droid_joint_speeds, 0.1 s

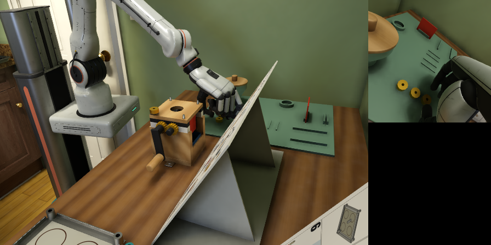R joints 15 8 119 8 20 -23, 622 -112 22, 0 0 -100, 99 -15 0, 21, tips 24 38 155, 23 99 156, 8 62 104, -14 57 91, -31 56 83. Torso joints 409. Base. Camera 763 -972 463, -26 85 -46, 96 27 -6

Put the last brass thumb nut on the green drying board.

[0.00, -0.22, -0.21, -0.35, 0.49, 0.11, 0.85, 0.000, 0.000, 0.000, 0.000, 0.000, 0.000, 0.000, 0.000, 0.000, 0.000, 0.000, 0.013, 0.000, 0.000, 0.000, 0.000, 0.000, 0.000, 0.00]
